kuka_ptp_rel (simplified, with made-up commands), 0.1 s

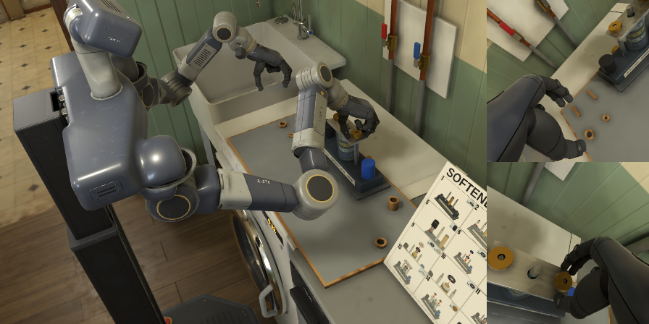R joints 10 73 -61 75 30 -94 59, 614 -45 1024, 0 0 -100, 98 -19 0, 35, tips 15 22 124, 24 71 125, 6 72 125, -9 39 64, -21 39 58. L joints 53 63 -49 105 56 -97 13, 505 253 1065, 0 0 -100, -97 26 0, 60, tips 15 -9 124, 24 -84 125, 7 -85 126, -10 -40 66, -21 -40 59. Torso joints 589. Base. Camera 44 -940 1839, 20 74 -64, 92 -37 -15

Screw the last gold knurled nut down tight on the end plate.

R: GRIP(34.6)
R: SET_ring({ring_x 0.0, ring_y 1.1, ring_z -0.4})
